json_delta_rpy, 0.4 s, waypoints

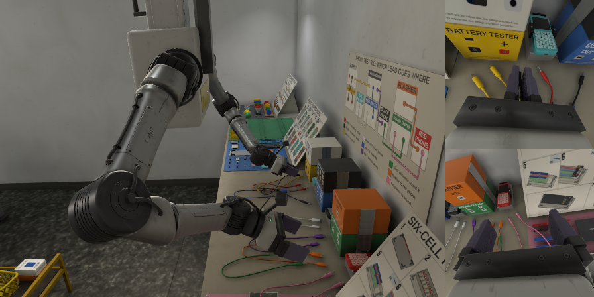R 333 -361 178, 90 0 -44, 0 -100 0, 94. L 426 265 54, 89 -13 -44, -14 -99 1, 8. Base. Camera 219 -995 681, -8 93 -37, 100 6 -6

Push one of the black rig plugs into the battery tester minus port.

{"left": {"position": {"x": 10.4, "y": 78.4, "z": 1.9}, "rotation": {"roll": -0.1, "pitch": 0.1, "yaw": 7.4}, "grip": 0.00}, "base": {"forward": 0.0, "left": 0.1, "turn_left": 0.0}}
